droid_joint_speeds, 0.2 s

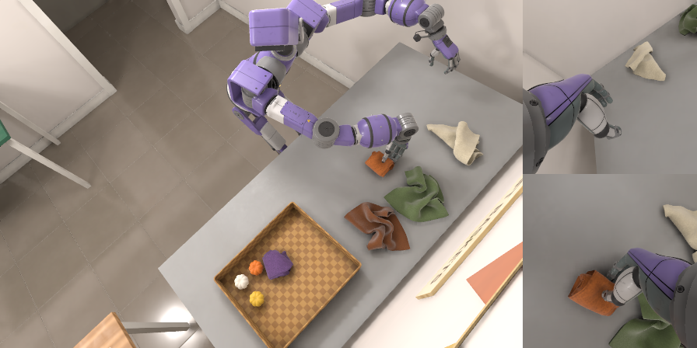R joints 108 7 -84 50 76 -88 -34, 589 -72 42, -14 -63 -76, 18 74 -65, 15, tips 15 33 124, 21 62 125, 4 63 125, -13 62 122. L joints 93 62 -52 86 71 -66 9, 607 364 153, 0 0 -100, -99 17 0, 52, tips 14 -13 124, 21 -80 125, 4 -80 126, -13 -81 122. Torso joints 386. Base. Camera 696 -747 1311, -38 26 -89, 82 54 -19

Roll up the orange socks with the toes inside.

[-0.03, 0.10, 0.08, 0.13, 0.02, 0.07, 0.15, 0.73, 0.002, -0.026, 0.003, 0.000, 0.020, -0.003, 0.000, 0.016, -0.003, 0.000, 0.011, 0.003, 0.00, 0.00, 0.00, 0.00, 0.00, 0.00, 0.00, 0.46, 0.000, 0.000, 0.000, 0.000, 0.000, 0.000, 0.000, 0.000, 0.000, 0.000, 0.000, 0.000, 0.000, 0.000, 0.000, 0.00]
